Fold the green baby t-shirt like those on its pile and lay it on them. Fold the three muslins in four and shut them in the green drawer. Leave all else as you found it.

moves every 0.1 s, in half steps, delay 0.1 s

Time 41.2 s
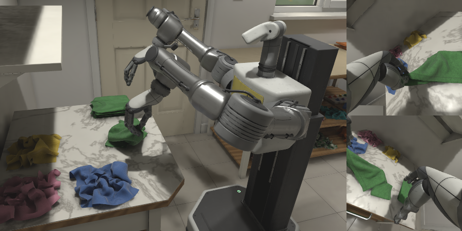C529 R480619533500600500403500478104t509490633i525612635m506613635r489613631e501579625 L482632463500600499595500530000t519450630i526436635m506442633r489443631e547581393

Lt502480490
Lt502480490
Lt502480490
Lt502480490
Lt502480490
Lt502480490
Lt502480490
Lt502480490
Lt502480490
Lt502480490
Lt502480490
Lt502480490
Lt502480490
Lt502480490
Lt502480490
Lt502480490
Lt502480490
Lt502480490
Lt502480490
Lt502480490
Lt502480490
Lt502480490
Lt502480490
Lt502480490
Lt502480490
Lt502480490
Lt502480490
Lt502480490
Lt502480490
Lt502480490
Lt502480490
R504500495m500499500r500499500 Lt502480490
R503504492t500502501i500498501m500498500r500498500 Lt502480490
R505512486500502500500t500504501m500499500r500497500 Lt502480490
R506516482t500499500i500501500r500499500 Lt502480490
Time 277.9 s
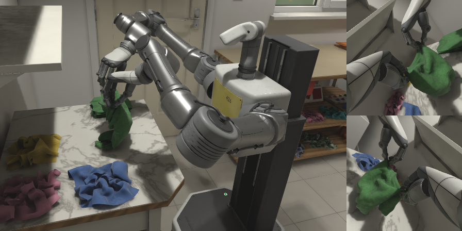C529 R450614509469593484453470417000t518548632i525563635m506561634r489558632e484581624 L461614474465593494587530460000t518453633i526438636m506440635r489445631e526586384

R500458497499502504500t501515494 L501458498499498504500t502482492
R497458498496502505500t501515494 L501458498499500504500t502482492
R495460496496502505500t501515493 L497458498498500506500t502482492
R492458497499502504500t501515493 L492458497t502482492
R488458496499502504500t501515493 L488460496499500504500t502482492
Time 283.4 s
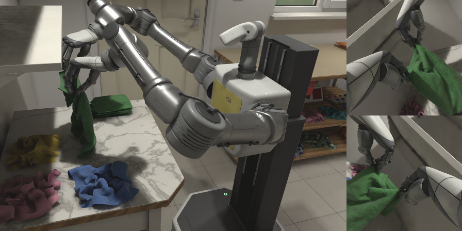C529 R419596498460590483442460429000t518548632i525563635m506561634r489557632e474576607 L434603466457590491587539470000t518453633i526438636m506440635r489445631e521585390

R508518499500498503500t501516493 L523538510497502500500t502482492
R514518501500498503500t501516493e501502506 L524536511499504502500t502482492
R519516502500496503500t501516493e504500508 L529532512499504502500t502482492
R523514503t501516493 L530530513t502482492
R528514503502496501500t501516493 L532530514498502499500t502482492
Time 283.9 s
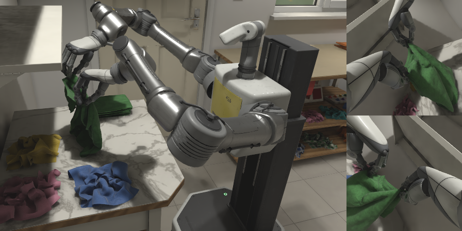C529 R421601497458589482444459428000t518548632i525563635m506561635r489557631e475577609 L439613469456589491586540467000t518453633i526438636m506440635r489445631e522589387

R529516505t501516493 L532530514497504500500t502482492
R531516506502498501500t501516493 L533530513t502482492
R534516506502498501500t501516493 L533530513499504502500t502482492
R536516505502496501500t501516493 L532528514t502482492
R535516507t501516493 L532530514497504500500t502482492
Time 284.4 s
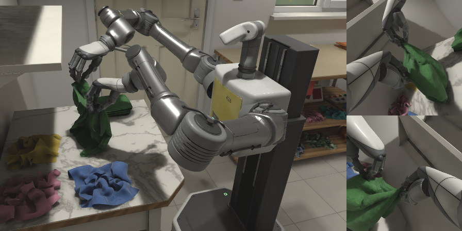C529 R429606499457588482447459426000t518548632i525563635m506561635r489557631e477578613 L448622473454589491584540464000t518453633i526438636m506440635r489445631e522591386

R534518508502496501500t501516493 L532530514t502482492
R534520508502496501500t501516493 L533530513t502482492
R534520508502496501500t501516493 L530528513500502500500t502482492
R535520507502496501500t501516493 L530530513498504499500t502482492
R538522509502494501500t501516493 L531530512t502482492
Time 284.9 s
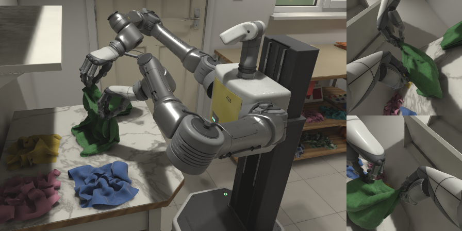C529 R436611501456588481450459424000t518548632i525563635m506561635r489557631e479579616 L455629477454588491584540462000t518453633i526438636m506440635r489445631e521593386

R538522509503494500500t501516493 L531528512498502499500t502482492
R537520511503494500500t501516493 L527526511t502482492
R534518508t501516493 L523522510500502500500t502482492
R524514505t501516493 L518516506t502482492
R516508502501498498500t501516493 L512508504t501482492
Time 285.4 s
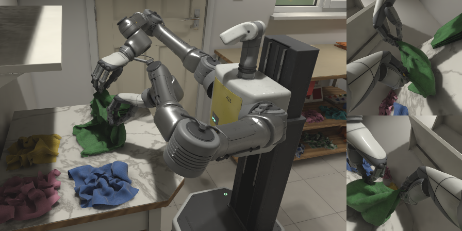C529 R445617504457588481454460421000t518548632i525563635m506561634r489557631e481580620 L462636479454588491583539460000t518453633i526438636m506440635r489445631e519596387

Rt501516493 L507504500t501482492
Rt501516493 Lt501482492
Rt501516493 Lt502482492
Rt501516493 Lt502482492
Rt501516493 Lt502482492
Rt501516493 Lt501482492
Rt501516493 Lt501482492
Rt501516493 Lt502482492
Rt501516493 Lt502482492
Rt501516493 Lt502482492
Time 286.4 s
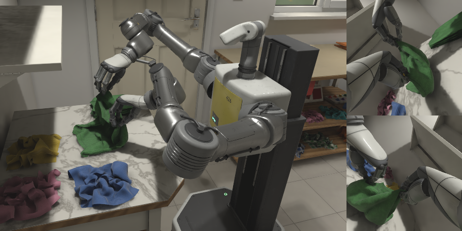C529 R447618504457588481454460421000t518548632i525563635m506561634r489557631e482580621 L463638480454588491583539460000t518453633i526438636m506440635r489445631e519597387

Rt501516493 Lt501482492 B499500500
Rt501516493 Lt501482492 B490500500
Rt501516493 Lt502482492 B475500500
R509494502500500503500t501516493 Lt502482492 B461501500
Rt501516493 Lt502482492 B455501500
Rt501516493 Lt501482492 B459501500
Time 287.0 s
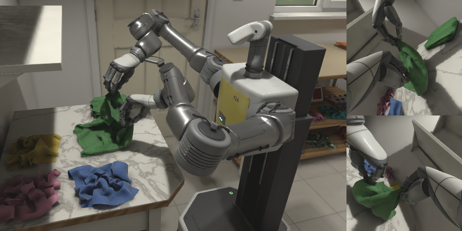C529 R458618507457588481454460420000t518548632i525563635m506561634r489557631e490580624 L474638483454589491583539460000t518453633i526438636m506440635r489445631e527596390

Rt501516493 Lt501482492 B471500500
Rt501516493 Lt501482492
Rt501516493 L492504497t502482492
Rt501516493 Lt502482492
Rt501516493 Lt501482492
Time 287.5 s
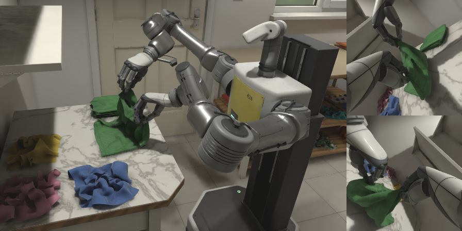C529 R466618510457588481454460420000t518548632i525563635m506561634r489557631e501580627 L482638486455589491583539460000t518453633i526438636m506440635r489445631e539597394

Rt501516493 Lt501482492
Rt501516493 Lt502482492
Rt501516493 Lt502482492
Rt501516493 Lt501482492
Rt501516493 Lt501482492
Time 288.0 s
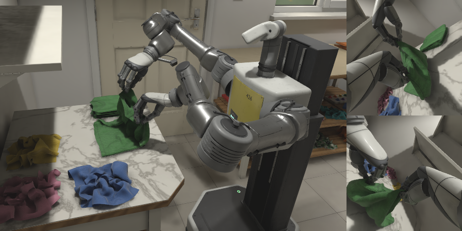C529 R467618510457588481454460420000t518548632i525563635m506561634r489557631e501580627 L483638486454588491583539460000t518453633i526438636m506440635r489445631e538597394

Rt501516493 Lt501482492
Rt501516493 Lt502482492
Rt501516493 Lt502482492
Rt501516493 Lt501482492
Rt501516493 Lt501482492
R500498497t501516493 L500498497t501482492 B499500500
R495498496t501516493 L495498496t502482492 B497500500
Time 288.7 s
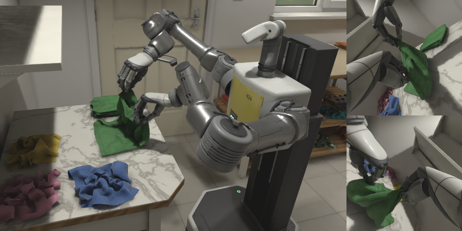C529 R467618510457588481454460420000t518548632i525563635m506561634r489557631e501580627 L483638486454588491583539460000t518453633i526438636m506440635r489445631e538597394

R492498494t501516493 L492498494t502482492 B495499500
R490498493t501516493 L489498494t501482492 B492499500
R486498492t501516493 L486498492t501482492 B490499500
R483498489t501516493 L483498489t501482492 B489499500
R480498487t501516493 L480498487t502482492 B488498500
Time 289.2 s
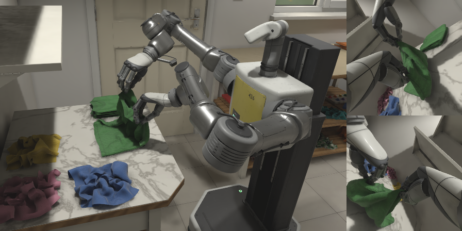C529 R467618510457588481454460420000t518548632i525563635m506561634r489557631e503581627 L483638486454589491583539460000t518453633i526438636m506440635r489445631e543597394

R475498486t501516493 L475500486t502482492 B486498500
R474498488t501516493 L474500488t501482492 B485498500
R475498486t501516493 L474496488t501482492 B484498500
R474498485t501516493 L472496484t501482492 B483498500
R471498485t501516493 L472498484t502482492 B483498500
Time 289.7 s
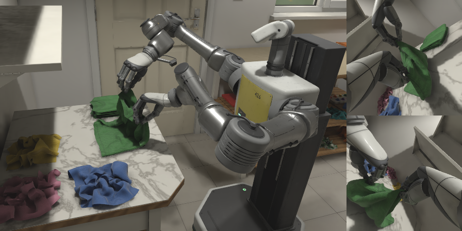C529 R466618510457588481454460420000t518548632i525563635m506561634r489557631e506582626 L482638486455589491583539460000t518453633i526438636m506440635r489445631e549599396

R473498487t501516493 L472498484t502482492 B484498500
R473498487t501516493 L473498487t502482492 B484498500
R474498485t501516493 L473500487t501482492 B485498500
R475496486t501516493 L477498487t501482492 B485498500
R479498489t501516493 L479498489t501482492 B486498500
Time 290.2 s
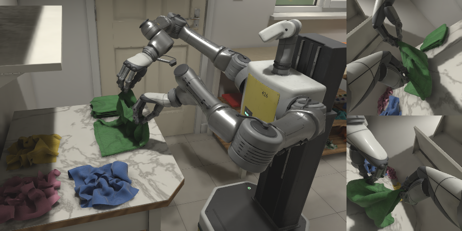C529 R466618510457588481454460420000t518548632i525563635m506561634r489557631e510583626 L482638486454589491583539460000t518453633i526438636m506440635r489445631e558600398

R480498490t501516493 L480498490t502482492 B488498500
R484498491t501516493 L484498491t502482492 B490499500
R486498492t501516493 L486500492t502482492 B492499500
R490500493t501516493 L490500493t501482492 B493499500
R495498496t501516493 L494498495t501482492 B495499500
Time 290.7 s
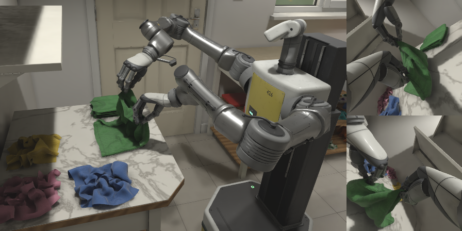C529 R466618510457588481454460420000t518548632i525563635m506561634r489557631e513584625 L482638486454589491583539460000t518453633i526438636m506440635r489445631e563601401

R498498499t501516493 Lt501482492
Rt501516493 Lt502482492
Rt501516493 Lt502482492
Rt501516493 Lt501482492
Rt501516493 Lt501482492
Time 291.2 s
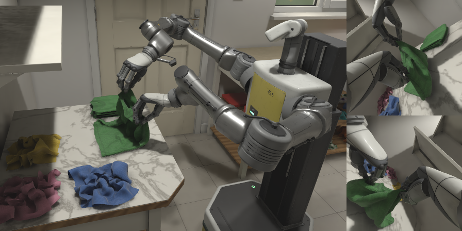C529 R466618510457588481454460420000t518548632i525563635m506561634r489557631e514584625 L482638486454589491583539460000t518453633i526438636m506440635r489445631e565601401

Rt501516493 Lt501482492
Rt501516493 Lt502482492
Rt501516493 Lt502482492
Rt501516493 Lt501482492
Rt501516493 Lt501482492
Rt501516493 Lt501482492
Rt501516493 Lt502482492
R502496501499500502500t501516493 L501492498499500502500t502482492
R502492501499500504500t501516493 L498484496499500504500t501482492
R499488502498500506500t501516493 L495472494498500506500t501482492
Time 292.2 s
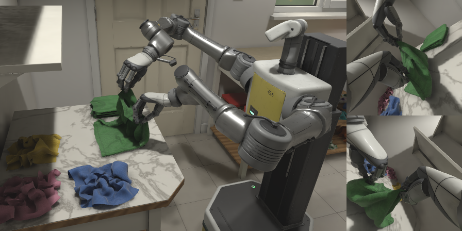C529 R466617510456588480454460421000t518548632i525563635m506561634r489557631e514584626 L482637486454588491583539459000t518453633i526438636m506440635r489445631e565601401

R497484500498500509500t501516493 L493464490497500510500t501482492
R493480502496500512500t501516493 L490454487496500512500t501482492
R493476502495500514500t501516493 L485450486495500514500t501482492i497515494
R490476503495500514500t501516493 L484448485496500515500t501482492
R486476502496500515500t501516493 L483448487496500515500t501482492
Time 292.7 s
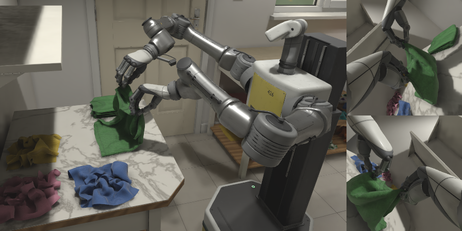C529 R463612511447582477459452422000t518548632i525563635m506561635r489557631e515584627 L478625483444582488578546458000t518453633i526438636m506440635r489445631e567596401

R484474501496500515500t501516493 L481448485496500515500t501482492
R486472499495500514500t501516493 L481450485496500515500t501482492
R486472499495500514500t501516493 L481450485495500514500t501482492
R484472498496500515500t501516493 L480452487495500514500t501482492
R482472497496500515500t501516493 L477452487495500516500t501482492
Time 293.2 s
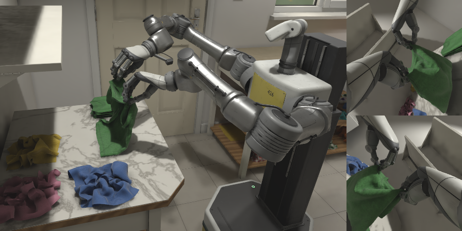C529 R458605511438574474466445424000t518548632i525563635m506561635r489557631e516584628 L472612479435574485572554456000t518453633i526438636m506440635r489445631e568592401

R481472495495500514500t501516493 L477452487495500516500t501482492
R481470495495500514500t501516493 L475452486496500515500t501483492
R481468495495500514500t501516493 L476454489496500515500t501483492
R481466495495500514500t501516493 L474454491496500515500t501483492
R478464493496502515500t501515493 L473452489495500514500t501483493
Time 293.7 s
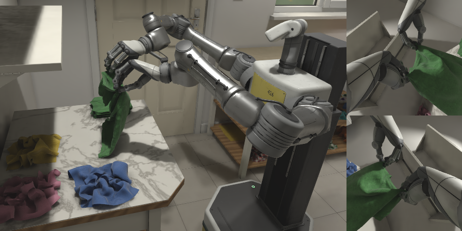C529 R453598509430566472472438426000t518548632i525563636m506561635r489557631e515584627 L465602476427566482565560454000t518453632i526438636m506440635r489445631e568590401

R476460492496502515500t501515493 L471448488496500512500t501483493
R474456491496500512500t501515493 L471446488497500513500t501483493
R472454491496500512500t501515494 L470448490497500513500t501483493
R467456490496500512500t501515494 L469452488495500514500t501483492
R466460489495500514500t501515494 L467456487495500514500t501483492
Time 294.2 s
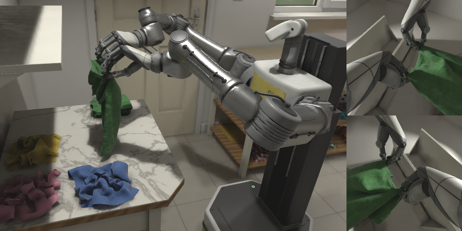C529 R445588507423557470478433429000t518548632i525563636m506561635r489557631e514584624 L456588473420557480558565452000t518453633i526438636m506440635r489445631e567587404

R466466489495500514500t501516493 L465462486497500513500t501483492
R464474488496500515500t501516493 L463472486497500513500t501483493
R463482486497500513500t501516493 L461480485496500512500t501483493
R460488487t501515493 L458488486497500510500t501483493
R457490487499500504500t501515493 L457492484t501483493
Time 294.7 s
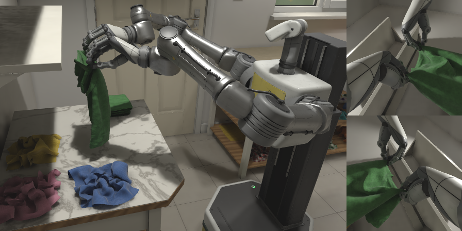C529 R434581504418547468486429431000t518548632i526563636m506561635r489557631e510585618 L445580469414547478551569449000t518453633i526438636m506440635r489445631e563587407

R455492483498500503500t501515493 L455494483t501483493
R452494484498500503500t501515494 L453494482499500502500t501483492
R451496482498500503500t501515494e487492457 L451496482499500504500t501483492
R449496481499500504500t501515494e491480453 L448496483t501483492e476494532
R452496484t501515493e495474451 L452496484t501483493e480480535
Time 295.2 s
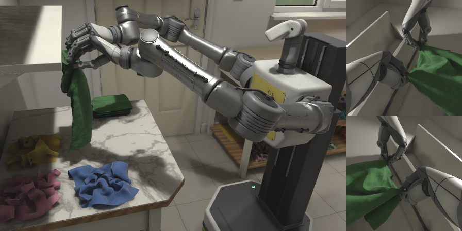C529 R421580500417545468487428432000t518548632i526563636m506561635r489557631e508584611 L432580465414545478550570449000t518453632i527438636m506440635r489445631e559587412

R460496487t501516493e498474453 L461494485500500503500t501483493e485474536
R472494491499500502500t501516493e499480462 L473496489t501483493e488480529
R485496493t501515493e498488473 L485496493499500502500t501483493e490488520
R495498496t501515493e498496483 Lt501483492e491496511
Rt501515493e497500490 Lt501483492
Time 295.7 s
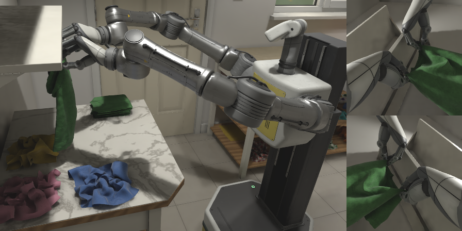C529 R412579497416544467488428432000t518548632i526563636m506561635r489557631e508577602 L424579462413544478549570448000t518453633i527438636m506440635r489445631e556581419

Rt501516493 Lt501483492
Rt501516494 L503498500t501483493
Rt501516494 Lt501483493
Rt501515493 Lt501483493
Rt501516493i497485495m500494498 Lt501483493
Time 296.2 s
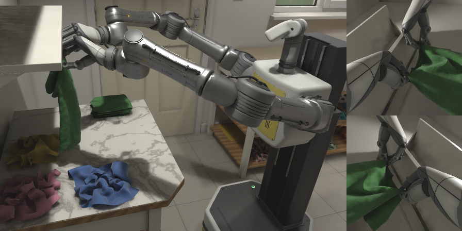C529 R413579497416544467488428432000t518548632i526563636m506561635r489557631e508577602 L424579462413544478549570448000t518453633i527438636m506440635r489445631e556581419

Rt501516493 Lt501483492
Rt501516493 Lt501483492
Rt501517493i497485494r500499500 Lt501483492
Rt501517492m499494497 Lt501483493
Rt501517492 Lt501483493
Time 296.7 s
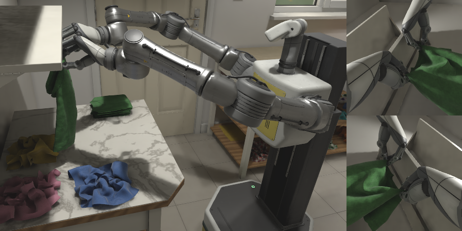C529 R413579497416544467488428432000t518548633i525563636m507561635r489556632e508577602 L424579462413544478549570448000t518453632i527438636m506440635r489445631e556581419

Rt501517492 Lt501483493
Rt501517492 Lt501483493
Rt501517492i498485494 Lt501483492
Rt501517492 Lt501483492
Rt501517493 Lt501483492
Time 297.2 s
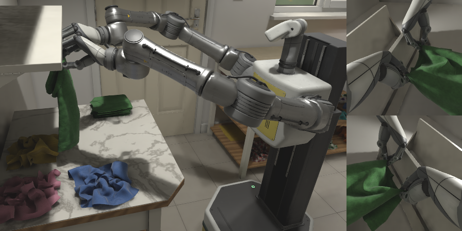C529 R413579497416544467488428432000t518548632i525562636m506560635r489556631e508577602 L424579462413544478549570448000t518453632i527438636m506440635r489445631e556581419

Rt501517493 Lt501483493
Rt501517493 Lt501483493
Rt501517493 Lt501483493
Rt501517492 Lt501483493
Rt501517492 Lt501483492
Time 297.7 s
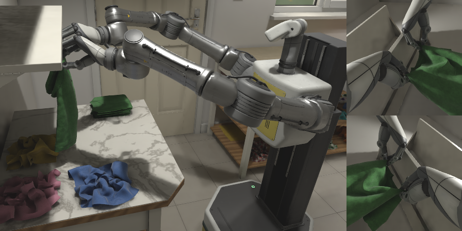C529 R413579497416544467488428432000t518548633i525563636m506560635r489556631e508577602 L424579462413544478549570448000t518453633i527438636m506440635r489445631e556581419

Rt501517492 Lt501483492
Rt501517493 Lt501483492
Rt501517493 Lt501483493
Rt501517493 Lt501483493
Rt501517492 Lt501483493
Rt501517492 Lt501483493
R504500501t501517492 L504502501t501483492
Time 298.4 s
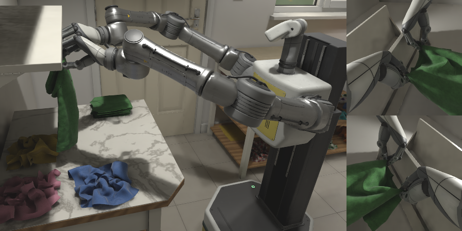C529 R413579497416544467488428432000t518548633i525563636m506560635r489556631e508577602 L424579462413544478549570448000t518453633i527438636m506440635r489445631e556581419

R504504501t501517493 L506506502501500498500t501483492
R508514503t501517493 L509514502501500496500t501483492
R512524504t501517493 L512522501502500494500t501483493
R515532507t501517492 L514530501503500492500t501483493
R517536508t501517492 L517534501503500490500t501483493
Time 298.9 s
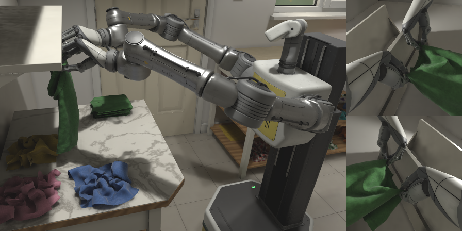C529 R414582497416544467488428432000t518548633i525563636m506560635r489556631e507581604 L425582463414546478551570449000t518453632i527438636m506440635r489445631e557582418

R521536509t501517492 L522536501503502490500t501483493
R523536510t501517493 L525534507503502492500t501483492
R526534509t501517493 L528534506503500492500t501483492
R527534508501500498500t501517493 L528532506502500494500t501483492
R530532510t501517492 L530534507502500494500t501483493
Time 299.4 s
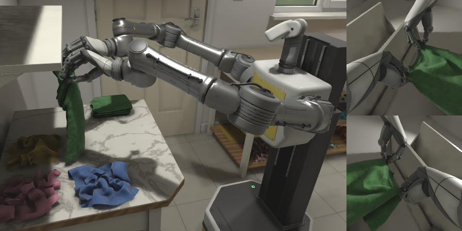C529 R418592500416544467488428432000t518548633i525563636m506560635r489556631e505592610 L430592464418553480555567451000t518453633i527438636m506440635r489445631e559584414

R531532509500500497500t501517492 L531532509502500494500t501483493
R531532509500500497500t501517492 L532530507502500494500t501483493
R531532509502500497500t501517492 L532530507500500493500t501483493
R531530509t501517493 L531530509502500494500t501483493
R531530509501500498500t501517493 L531530509502500494500t501483492
